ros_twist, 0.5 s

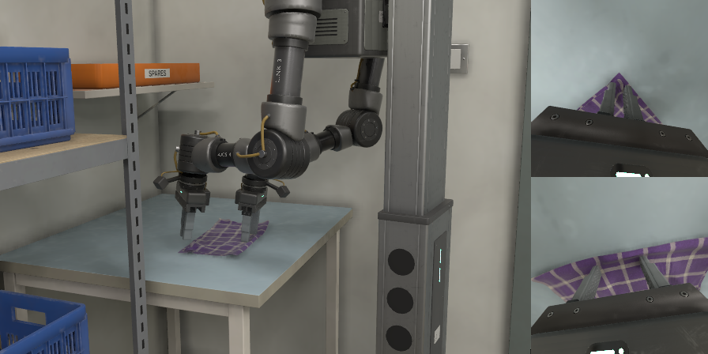R 311 59 795, 12 3 -99, -27 96 0, 69. L 385 232 828, 16 3 -99, 79 -61 11, 15. Base. Camera -532 1389 1236, 50 -85 -18, -86 -51 -1

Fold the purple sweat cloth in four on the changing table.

right_twist: {linear: {x: 0.000, y: 0.000, z: 0.000}, angular: {x: 0.00, y: 0.00, z: 0.00}}
right_gripper: {position: 0.069}
left_twist: {linear: {x: 0.005, y: -0.022, z: 0.009}, angular: {x: -0.02, y: 0.03, z: -0.12}}
left_gripper: {position: 0.055}
cmd_vel: {linear: {x: 0.000, y: 0.000}, angular: {z: 0.000}}
